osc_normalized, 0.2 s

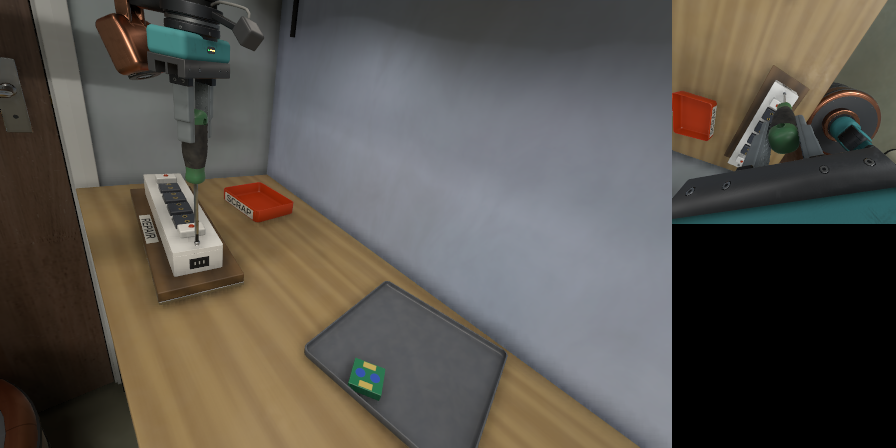R 594 49 271, 0 0 -100, -54 -84 0, 33. Camera 584 -435 389, 43 78 -45, 90 -39 19

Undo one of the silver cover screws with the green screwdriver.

[0.001, -0.001, 0.005, -0.004, -0.004, -0.621, 0.57]
